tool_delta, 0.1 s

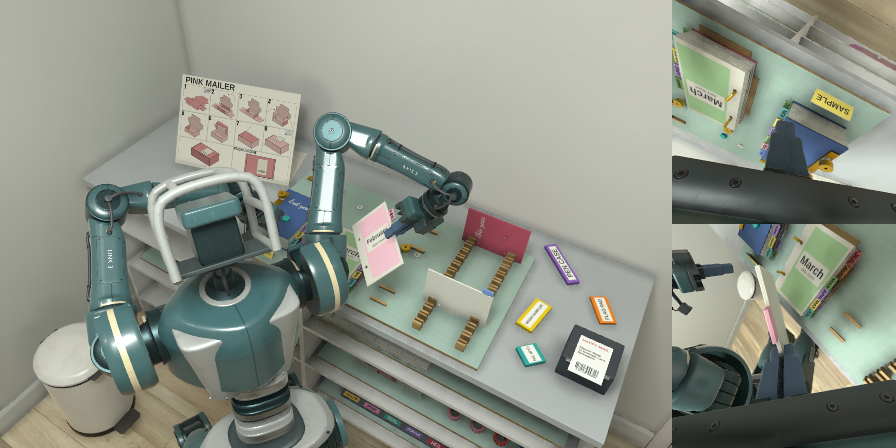R 139 979 993, -64 77 9, 75 58 33, 3. L -159 1087 1109, 32 91 27, -90 20 38, 0. Base. Camera 1233, 0 69 72, 100 -1 0

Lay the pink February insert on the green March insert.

R514508527510510513498 L500500500 B500500500
